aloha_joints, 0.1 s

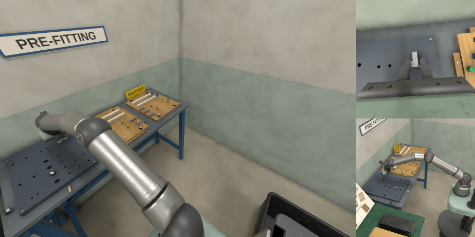R joints -1 59 18 52 -30 38 -156, 854 99 33, 57 0 -82, 0 -100 0, 23. Torso joints 407. Base. Camera -14 84 609, 49 -60 -63, -78 -63 0
[-0.011, 1.034, 0.310, 0.908, -0.526, 0.657, -2.727, 0.21, 0.407, 0.000, 0.000, 0.000]

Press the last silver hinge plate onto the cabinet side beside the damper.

[-0.013, 1.050, 0.307, 0.899, -0.528, 0.651, -2.725, 0.21, 0.407, 0.000, 0.000, 0.000]
